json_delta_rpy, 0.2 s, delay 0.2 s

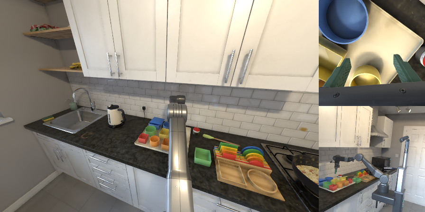R 800 84 153, 8 3 -100, 56 -83 2, 77. Base. Camera -78 26 691, 88 25 -40, 27 -96 0

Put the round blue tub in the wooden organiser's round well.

{"arm": {"position": {"x": 8.5, "y": 28.1, "z": -4.7}, "rotation": {"roll": 0.0, "pitch": 0.3, "yaw": -2.5}}}
